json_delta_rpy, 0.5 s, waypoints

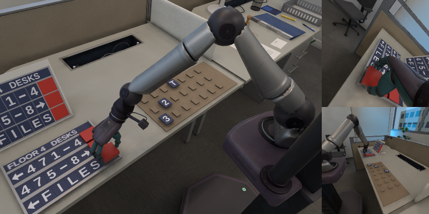R 331 521 49, 0 0 -100, -22 98 0, 57, tips 15 10 124, 23 83 125, 7 83 125, -10 43 56, -22 42 51. Base. Camera -141 657 794, 56 -41 -72, -49 -86 10

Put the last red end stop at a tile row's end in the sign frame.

{"arm": {"position": {"x": -4.3, "y": 2.1, "z": -11.8}, "rotation": {"roll": -3.3, "pitch": -0.5, "yaw": 0.6}, "grip": 0.44, "thumb": {"thumb_x": 1.0, "thumb_y": 21.6, "thumb_z": -2.9}, "index": {"index_x": -0.9, "index_y": -10.1, "index_z": -1.0}, "middle": {"middle_x": -0.2, "middle_y": -10.1, "middle_z": -2.0}, "ring": {"ring_x": -0.5, "ring_y": -0.4, "ring_z": 0.4}, "little": {"little_x": 0.5, "little_y": -0.3, "little_z": 0.2}}, "base": {"forward": -0.1, "left": -0.1, "turn_left": 0.0}}
